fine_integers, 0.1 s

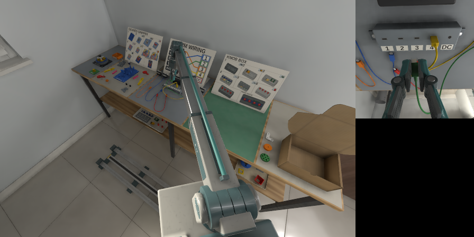R 927 29 908, -21 20 -96, -68 -74 -1, 11. Base. Camera 29 156 1561, 60 -11 -79, -19 -98 0
92688,2874,90751,-28015,10879,4040,1082,0,0,0

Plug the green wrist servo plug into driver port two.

87814,1863,91251,-28907,11072,1480,0,10,8,-1
